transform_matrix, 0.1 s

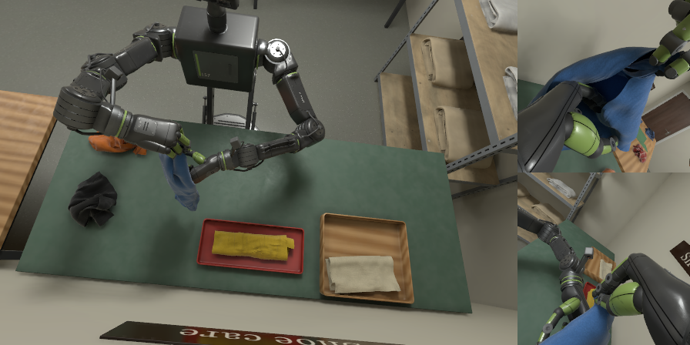R 525 -7 429, -1 30 -95, 2 95 30, 0, tips 15 42 125, 23 46 124, 6 50 127, -10 43 56, -22 42 51. L 521 -61 313, -28 -96 -2, -96 28 0, 41, tips 15 -19 125, 24 -75 125, 6 -75 125, -10 -40 66, -21 -39 60. Base. Camera 780 164 1005, -34 4 -94, -9 99 8
right matrix: -1.000 0.019 -0.015 0.525 0.013 0.954 0.300 -0.007 0.020 0.300 -0.954 0.429; gripper: 0.000; thumb: 0.015 0.042 0.125; index: 0.023 0.046 0.124; middle: 0.006 0.050 0.127; ring: -0.010 0.043 0.056; little: -0.022 0.042 0.051
left matrix: -0.009 -0.961 -0.277 0.521 -0.020 0.277 -0.961 -0.061 1.000 -0.003 -0.022 0.313; gripper: 0.041; thumb: 0.015 -0.019 0.125; index: 0.024 -0.075 0.125; middle: 0.006 -0.075 0.125; ring: -0.010 -0.040 0.066; little: -0.021 -0.039 0.060
base: 0.000 0.000 0.000

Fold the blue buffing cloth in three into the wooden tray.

right matrix: -1.000 0.017 -0.015 0.525 0.012 0.954 0.300 -0.007 0.019 0.300 -0.954 0.429; thumb: 0.021 0.082 0.101; index: 0.017 0.030 0.115; middle: 0.003 0.029 0.112; little: -0.021 0.042 0.051
left matrix: -0.009 -0.961 -0.277 0.521 -0.021 0.277 -0.961 -0.062 1.000 -0.003 -0.022 0.312; gripper: 0.034; thumb: 0.015 -0.023 0.125; index: 0.024 -0.071 0.125; middle: 0.006 -0.070 0.125
